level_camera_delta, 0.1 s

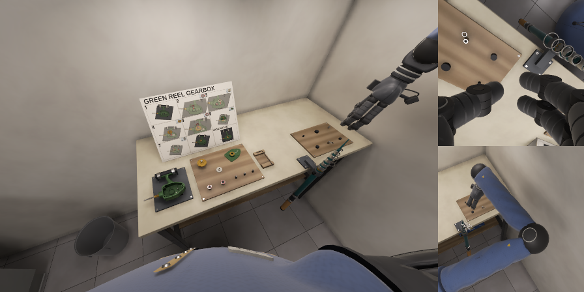R 524 383 460, -23 97 1, -57 -13 -81, 16, tips 0 -20 176, 15 19 178, -15 18 178. Base. Camera 591, 0 75 66, 100 1 0

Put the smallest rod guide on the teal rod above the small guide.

R529545537503519501501t500500500i500500500m500500500 B500500500
